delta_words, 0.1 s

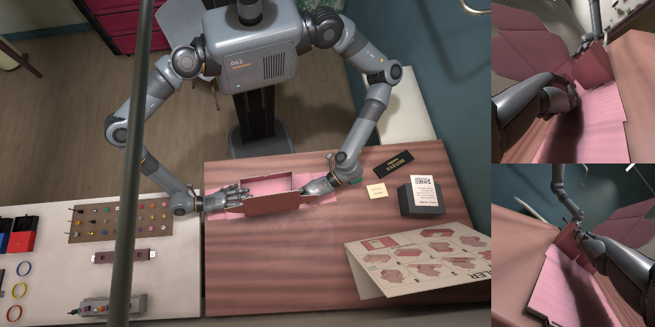R -151 1064 225, 59 81 1, 80 -59 11, 28, tips 58 103 74, 33 142 97, 6 152 102, -22 145 96. L 125 1060 237, -40 89 -21, 78 46 43, 0, tips 35 -77 94, 30 -111 120, 6 -40 65, -13 -37 59. Base. Camera 1858, -9 94 34, 100 10 0

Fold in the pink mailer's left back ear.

R left 4 down 21 away 2 tipaway 1 tipleft 4 close 15t500500500i498491510m500501499r502484516 L right 24 away 5 cw 8 tipright 1t500500500i500500500m500500500r500500500 B500500500
